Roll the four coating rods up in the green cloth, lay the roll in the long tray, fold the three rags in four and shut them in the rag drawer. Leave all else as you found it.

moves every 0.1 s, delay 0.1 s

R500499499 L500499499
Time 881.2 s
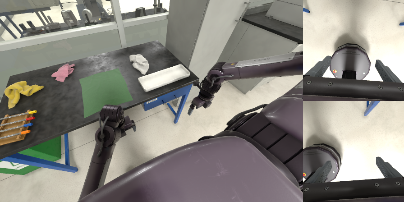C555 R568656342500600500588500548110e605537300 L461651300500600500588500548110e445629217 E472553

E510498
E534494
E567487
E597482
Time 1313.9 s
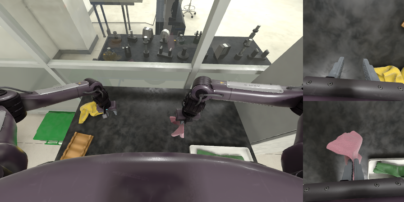C560 R544659305500600500600500501003e607566284 L429685332500600500401500483045e390575283 E500558

R545496478
R545496477
R543497477500501500500
R542498476
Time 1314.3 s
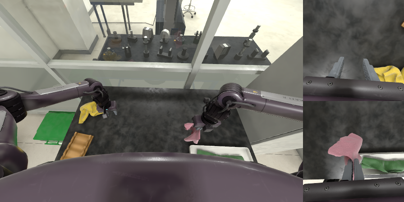C560 R566657295500600500600500501003e624560259 L429685332500600500401500483045e390575283 E500558

R542499476500501499500
R542499475500501498500
R541500474500501497500 L500500499500499500500
R541500473499500497500
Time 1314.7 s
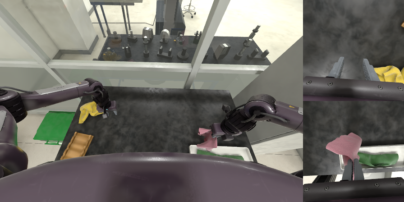C560 R582657286501600500600499500003e628556241 L429685332500600500402500483045e390575283 E500558

R541500472500500497500 L499499499
R541500471500501497500
R540500470500501497500e492489458
R539500469500501497500
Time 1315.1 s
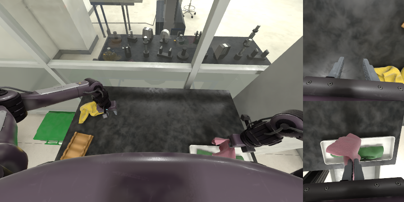C560 R603657272506600500600494499003e626549215 L429685332500600500402500482045e390575284 E500558

R538500469500501497500
R538500468500501497500
R537500468500500497500
R536500468500500497500e485489473
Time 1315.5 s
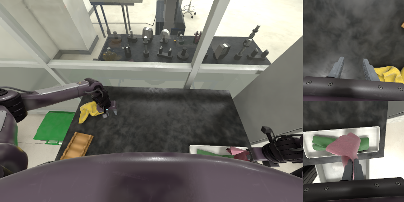C560 R620657258510599499599490498003e620542200 L429685332500600500402500482045e390575284 E500558

R535500467500501497500
R534501467500501497500
R534502466500500496500
R535503465500500496500
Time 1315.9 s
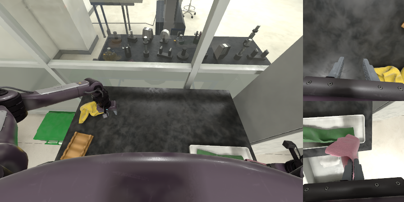C559 R636658244515599499599485497003e614538192 L429685333500600500402500482045e390575284 E500558

R535505464500500496500e491497489
R534507464500500496500e493500491
R533510463500500496500e495501493
R532511462500500495500
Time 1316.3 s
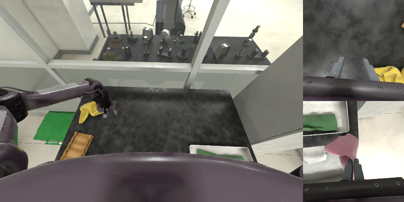C559 R652662228520598499598480497003e611537188 L429685333500600500402500482045e390575284 E500558

R528512462500500495500
R525513461500501496500
R521514459500500495500
R517514458500500495500
